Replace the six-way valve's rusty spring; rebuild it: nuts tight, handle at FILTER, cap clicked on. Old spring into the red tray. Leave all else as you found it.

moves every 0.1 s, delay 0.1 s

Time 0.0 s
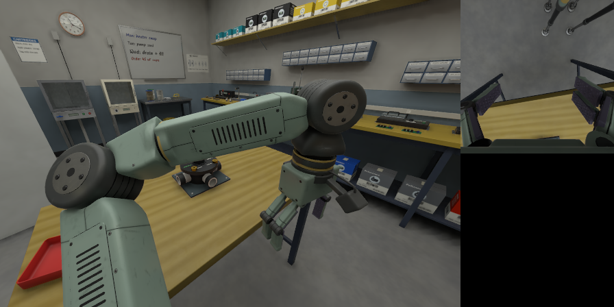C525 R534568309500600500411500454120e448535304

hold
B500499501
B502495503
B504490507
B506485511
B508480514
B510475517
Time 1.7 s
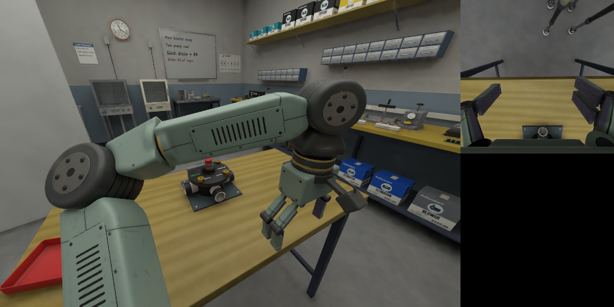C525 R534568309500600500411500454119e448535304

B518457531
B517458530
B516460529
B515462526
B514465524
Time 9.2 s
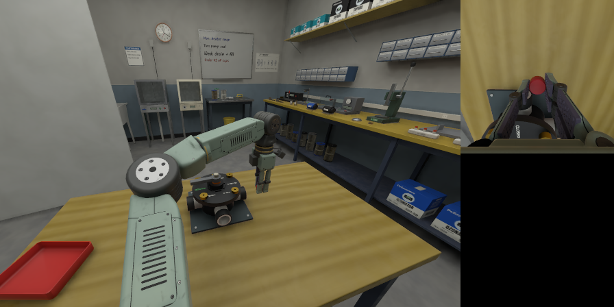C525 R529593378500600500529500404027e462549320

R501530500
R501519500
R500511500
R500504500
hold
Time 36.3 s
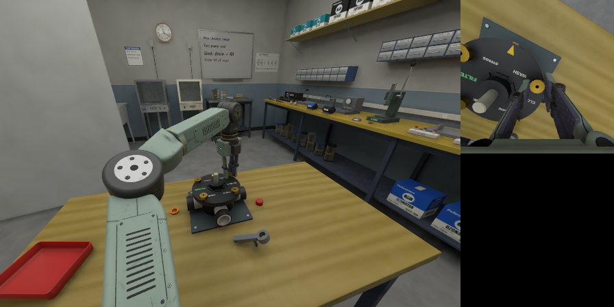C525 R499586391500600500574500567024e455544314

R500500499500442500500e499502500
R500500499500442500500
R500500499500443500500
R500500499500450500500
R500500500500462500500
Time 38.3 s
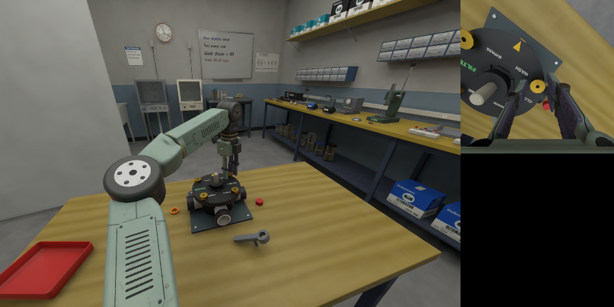C525 R499586391501600500570500571035e454547316

R500501501501559500500
R499501501500557500500
R500500500500558500500
R500500500500558500500
R500500500500558500500
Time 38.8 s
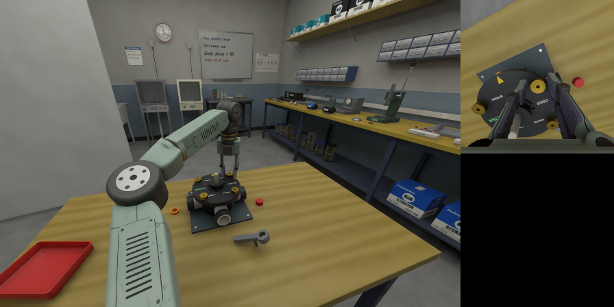C525 R499586391500600500597500477035e454551317

R500500500500557501500
R501500500500558500500
R501500500500558500500
R500500500500557500500
R500500500500557500500
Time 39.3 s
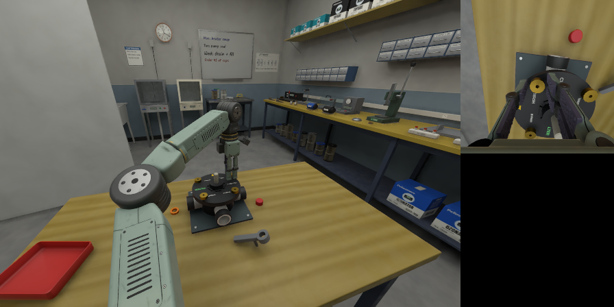C525 R499586391500600500540500408035e454554318

R500500500500558500500
R500500500500557500500e500498499
R501500500500559500500
R500500500500558500500
R500501500500558500500
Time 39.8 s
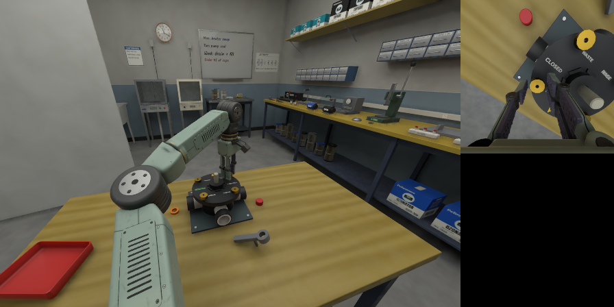C525 R499586391500600500442500418035e454555319

R500500500500557500500
R501499500500557500500
R500500500500548500500
R500500500500539500483
R500500499500517500500
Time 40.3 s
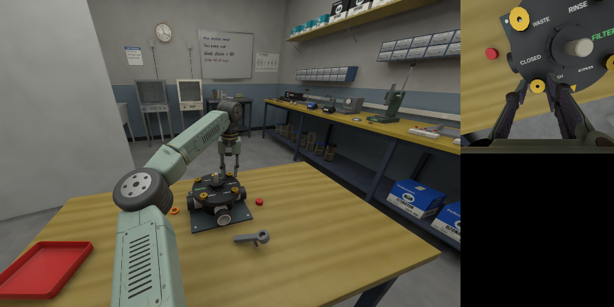C525 R499586391500600500401500512035e454557319

R500500500500495500500
R500500500500471500500
R500500500500453500500
R500500500500443500500
R500500500500441500500
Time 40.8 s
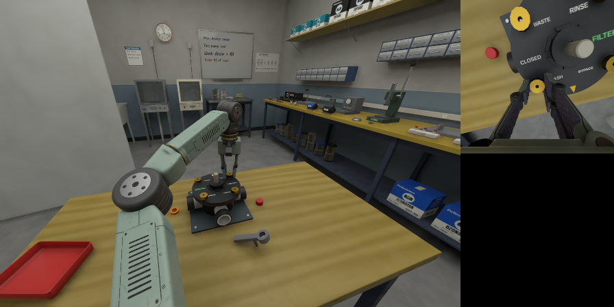C525 R499586391500600500400500503024e454556319

R500500500500442500500
R500500500500441500500
R500500500500441500500
R500500500500442500500
R500500500500442500500
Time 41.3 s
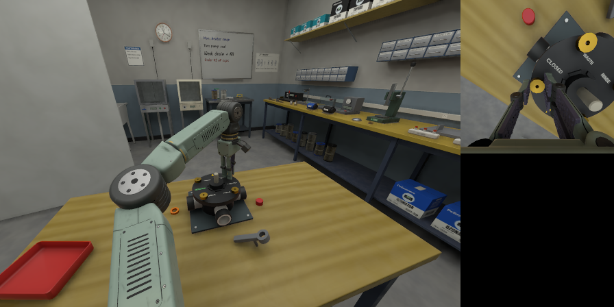C525 R499586391500600500455500411024e454553318

R500500500500442500500
R500500500500441500500
R499500500500441500500
R499500500500442500500
R499500500500443500500
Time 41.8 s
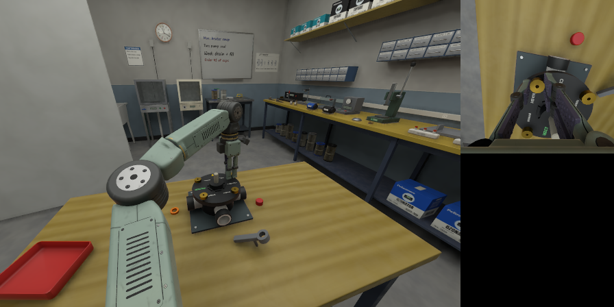C525 R499586391500600500554500416024e454550317

R499500500500441500500
R499500500500442500500
R499500500500442500500
R499500500500442500500
R499500500500442500500
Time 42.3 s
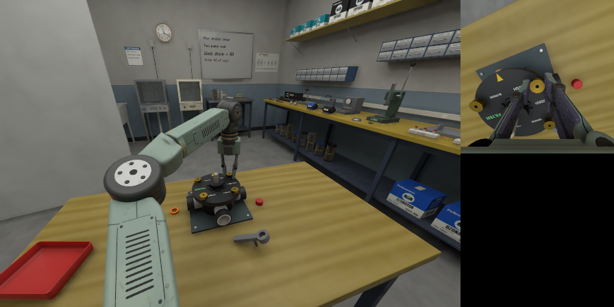C525 R499586391500600500600500502024e455546315

R499500500500442500500
R499500500500442500500e500495498
R499500500500442500500e499501501
R500500500500441500500
R500500499500441500500e500498499
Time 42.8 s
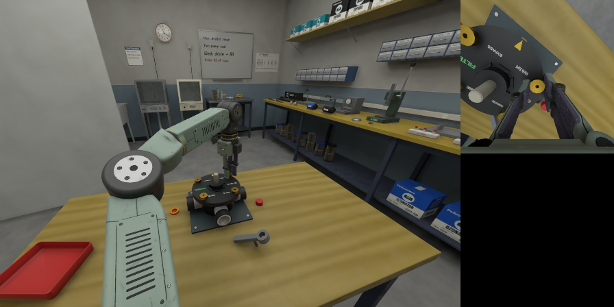C525 R499586391500600500550500587024e455544314

R500500499500442500500e499502501
R500500499500444500500
R500500499500452500500
R500500500500462500500
R500500500500478500500
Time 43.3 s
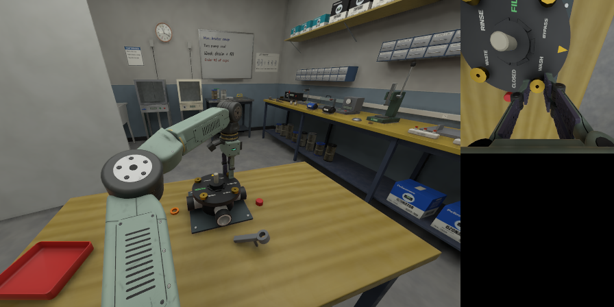C525 R499586391500600500455500589024e455543314

hold
hold
R500500499500500500500
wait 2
R500500499500506500511
R500500499500514500500
